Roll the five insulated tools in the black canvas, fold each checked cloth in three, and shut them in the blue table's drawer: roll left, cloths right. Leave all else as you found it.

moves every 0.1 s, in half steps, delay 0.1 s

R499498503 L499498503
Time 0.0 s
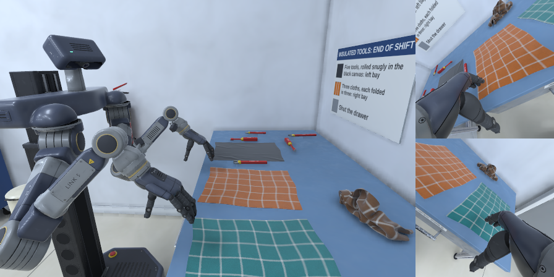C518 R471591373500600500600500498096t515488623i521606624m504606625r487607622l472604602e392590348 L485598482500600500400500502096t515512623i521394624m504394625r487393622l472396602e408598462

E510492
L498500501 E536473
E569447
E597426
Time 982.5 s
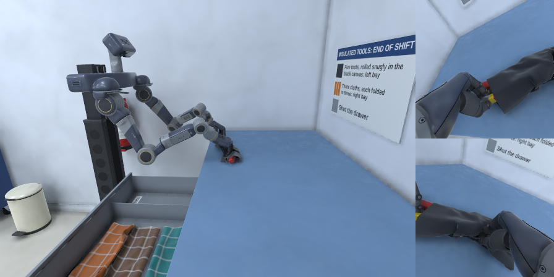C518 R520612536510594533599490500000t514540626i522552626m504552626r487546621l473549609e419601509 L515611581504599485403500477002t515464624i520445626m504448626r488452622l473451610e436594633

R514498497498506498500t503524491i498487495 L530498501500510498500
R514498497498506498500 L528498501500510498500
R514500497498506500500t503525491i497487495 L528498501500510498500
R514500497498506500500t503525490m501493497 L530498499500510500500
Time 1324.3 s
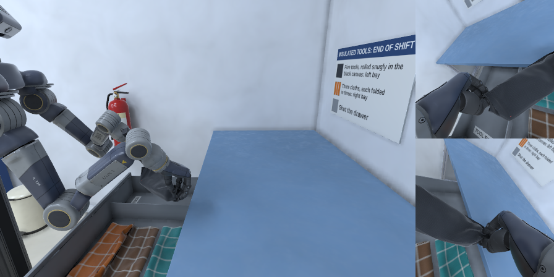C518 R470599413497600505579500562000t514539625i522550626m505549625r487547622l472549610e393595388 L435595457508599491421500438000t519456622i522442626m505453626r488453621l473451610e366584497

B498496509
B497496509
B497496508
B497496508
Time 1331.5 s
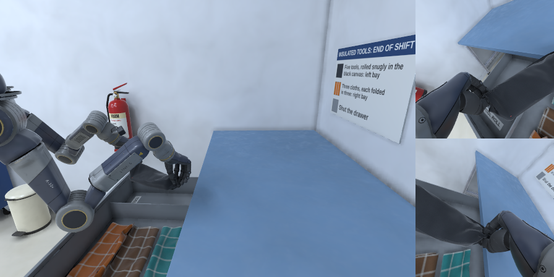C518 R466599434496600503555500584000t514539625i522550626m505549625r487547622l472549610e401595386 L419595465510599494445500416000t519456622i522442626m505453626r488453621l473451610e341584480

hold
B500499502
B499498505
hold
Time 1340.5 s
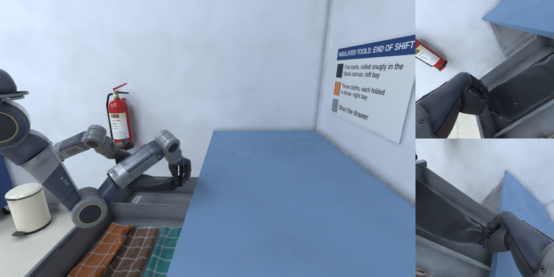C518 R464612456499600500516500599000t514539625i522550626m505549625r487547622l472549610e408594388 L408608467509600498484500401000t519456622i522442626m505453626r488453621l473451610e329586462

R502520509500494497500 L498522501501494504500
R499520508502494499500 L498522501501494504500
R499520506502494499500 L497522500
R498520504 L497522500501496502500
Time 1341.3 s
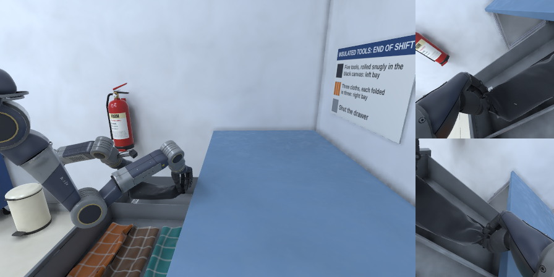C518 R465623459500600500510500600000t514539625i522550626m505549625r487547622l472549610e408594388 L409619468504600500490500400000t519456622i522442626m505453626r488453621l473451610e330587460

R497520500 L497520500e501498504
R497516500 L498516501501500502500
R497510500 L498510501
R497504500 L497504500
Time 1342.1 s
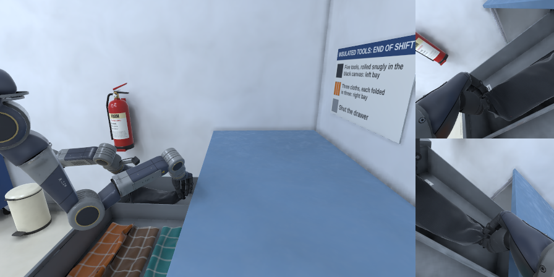C518 R464629460500600500510500600000t514539625i522550626m505549625r487547622l472549610e406595387 L409625468502600500490500400000t519456622i522442626m505453626r488453621l473451610e330588460

hold
R499498498 L497500500
R499500498 L497502500
R497504500 L497506500
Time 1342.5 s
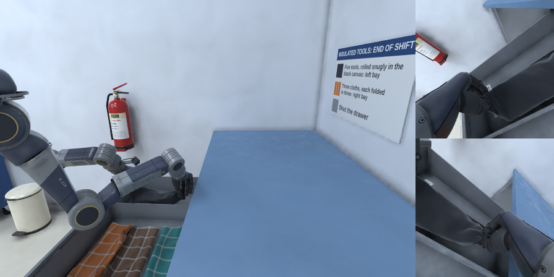C518 R465629460500600500510500600000t514539625i522550626m505549625r487547622l472549610e406595387 L409626468502600500490500400000t519456622i522442626m505453626r488453621l473451610e330588460

R497508500 L497508500
R497510500 L496512501
R497512500 L496514501
R497512502 L496514501
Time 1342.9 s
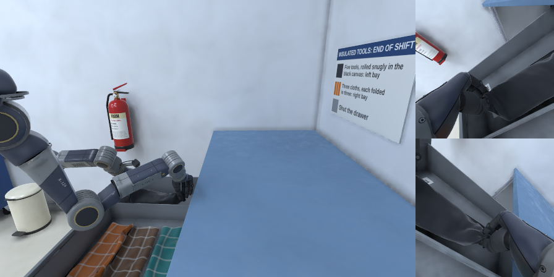C518 R465632460500600500510500600000t514539625i522550626m505549625r487547622l472549610e406595386 L409629468502600500490500400000t519456622i522442626m505453626r488453621l473451610e329588459

R497510502 L497514500
R497508502 L498512501
R497510502 L498512504
R498510504 L496510505
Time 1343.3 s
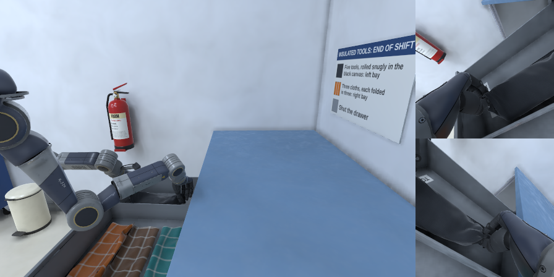C518 R464635460500600500510500600000t514539625i522550626m505549625r487547622l472549610e406595386 L409632469502600500490500400000t519456622i522442626m505453626r488453621l473451610e328589459

R499508506 L498510507
R499506508 L499510508
R498506511 L498510511
R499504513 L498508514
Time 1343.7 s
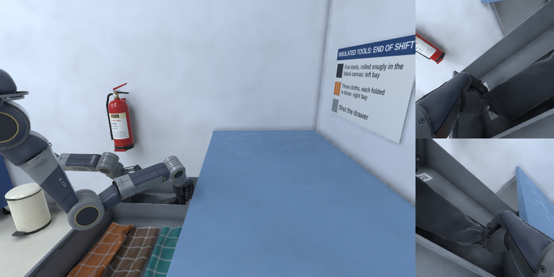C518 R465638462500600500510500600000t514539625i522550626m505549625r487547622l472549610e406595387 L409635470502600500490500400000t519456622i522442626m505453626r488453621l473451610e328589458

R499504513 L498508514
R501504514 L498508514
R499504513 L498506514
R499504513 L499504513
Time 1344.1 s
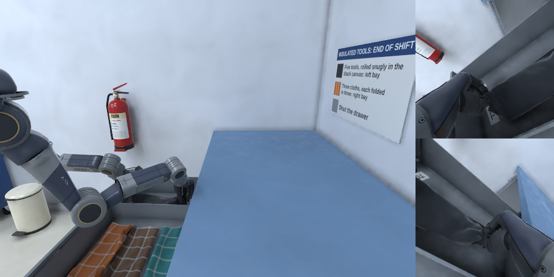C518 R465640465500600500510500600000t514539625i522550626m505549625r487547622l472549610e407594388 L409638474502600500490500400000t519456622i522442626m505453626r488453621l473451610e327589459

R499504513 L501504514
R499500516 L499506516
R499502516 L499504516
R501504514 L498504514
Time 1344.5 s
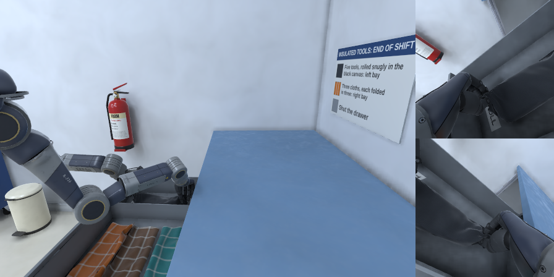C518 R465641469500600500510500600000t514539625i522550626m505549625r487547622l472549610e408593390 L409639477502600500490500400000t519456622i522442626m505453626r488453621l473451610e327589460

R499504513 L498506514
R499502513 L498508514
R499504513 L501508514
R499506513 L499508513
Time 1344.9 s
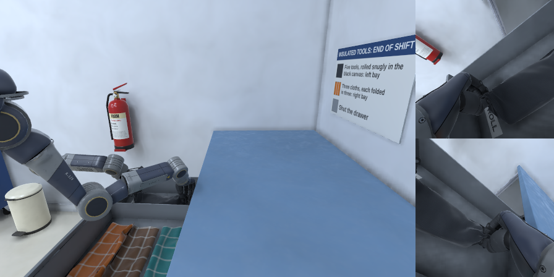C518 R466642472500600500510500600000t514539625i522550626m505549625r487547622l472549610e410592392 L410641480502600500490500400000t519456622i522442626m505453626r488453621l473451610e327589460

R499506513 L497508512
R501506512 L498508511
R499506508 L499506508
R499504506 L499504506
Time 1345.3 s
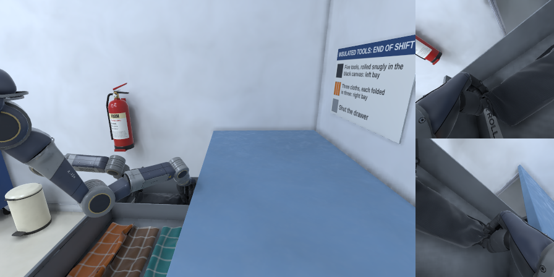C518 R466644474500600500510500600000t514539625i522550626m505549625r487547622l472549610e411591394 L410643483502600500490500400000t519456622i522442626m505453626r488453621l473451610e327589461

R500502503 L498504504
hold
hold
hold
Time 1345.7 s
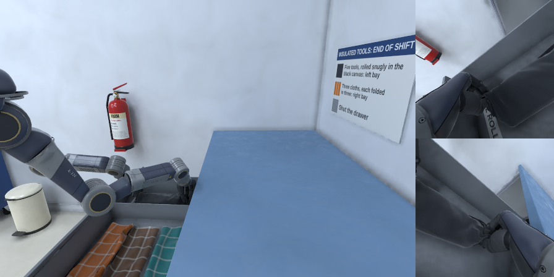C518 R466645475500600500510500600000t514539625i522550626m505549625r487547622l472549610e412590395 L410644484502600500490500400000t519456622i522442626m505453626r488453621l473451610e327589461

hold
hold
hold
Rt505532485i497482492m500492496r500501500 L499502498t499480490i498516493m499508495r500499500
Rt503520492i498493497m499498498r500504500l500504500 L498502497t498489495i498511496m499501497r499496501l499496500
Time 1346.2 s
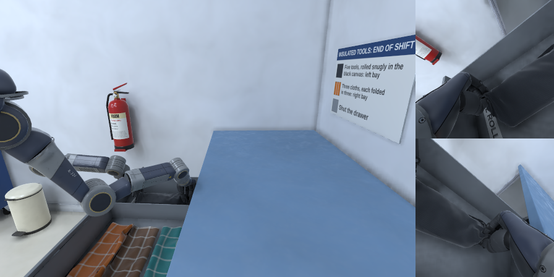C518 R466645475500600500510500600000t514539625i522550626m505549625r487547622l472549610e412590395 L410644484502600500490500400000t519456622i522442626m505453625r488453621l473451610e327589461

Rt501505498i499502499m499505499r500510501l500507500 Lt496502501i498504499m500492500r500493500l499494500
Rt501498500i500508501m499508500r500510501l500507500 Lt496508502i499501499m501488502r500494500l500492500
Rt502498499i500509500m500508500r500506500l500505500 Lt496509503i500501500m501489502r500493500l500494500
Ri500510500m500506501l500504500 Lt497507502m501493501l500495500
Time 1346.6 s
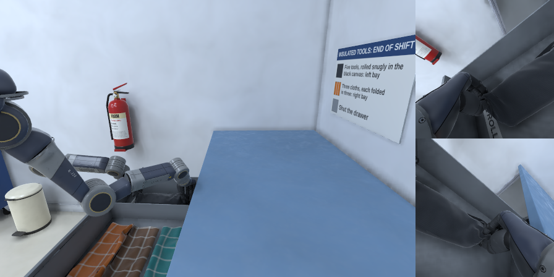C518 R466645475500600500510500600002t514537625i521553626m504555625r487557622l473556610e412590395 L410644483502600500490500400002t516461624i521443625m504445625r488446621l472444609e327589461

Rm500502500 Lt499503501m500498500
Ri500500499 Lt500499500m500501500l500499500
Rt500497500i500501499m500502500r500503500l500504500 Lt501501500i500496500m499499500r500497500l500497500
L499498498
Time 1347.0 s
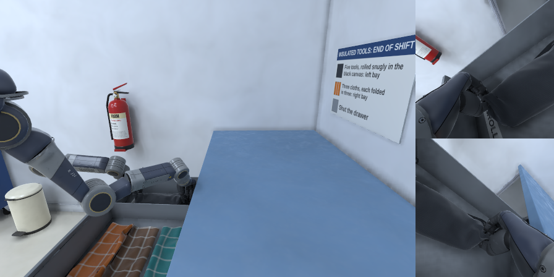C518 R466645475500600500510500600008t515536624i521559625m504558625r487558622l473560610e412590395 L410644483502600500490500400008t515465625i521443626m504442626r487442622l472440609e327589461

Ri500501500 Li500496500
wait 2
Li500501500
Rt500497500i500503500m500503500r500503500l500503500 L499498498t500503500i500498500m500497500r500497500l500497500
hold
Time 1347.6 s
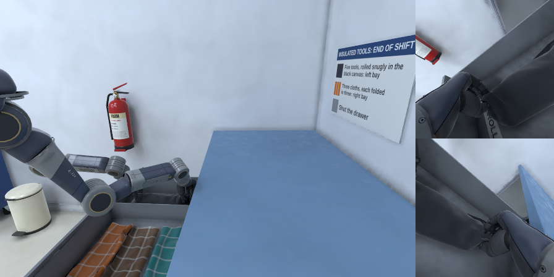C518 R466645475500600500510500600012t515533624i521560625m504560625r487560622l473563610e411590395 L410644483502600500490500400012t515466625i521439626m504440626r487439622l472437609e327589461

Li500497500
Li500499500
hold
Li500501500
Rt500497500i500503500m500503500r500503500l500503500 Lt500504500i500498500m500497500r500497500l500497500
L498498497
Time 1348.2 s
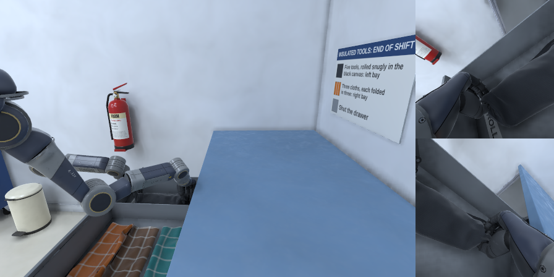C518 R466645475500600500510500600018t515531624i521563625m504563625r487563622l473566610e411590395 L410644483502600500490500400018t515469625i521436626m504437626r487437622l473434610e327589461

hold
hold
hold
hold
Rt500497500i500503500m500503500r500503500l500503500 Lt500503500i500497500m501497500r500497500l500497500
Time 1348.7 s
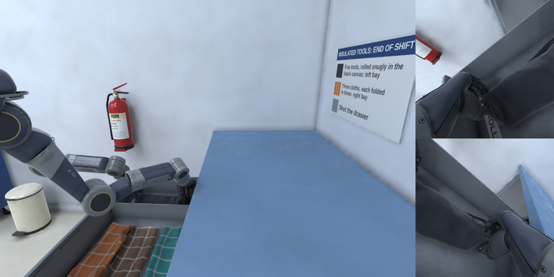C518 R466645475500600500510500600023t515528624i521566625m504566625r487566622l473569610e411590395 L410644483502600500490500400024t515473625i521434626m503434626r487434622l473431609e327589460

L497498500
R497496500
hold
L499498498
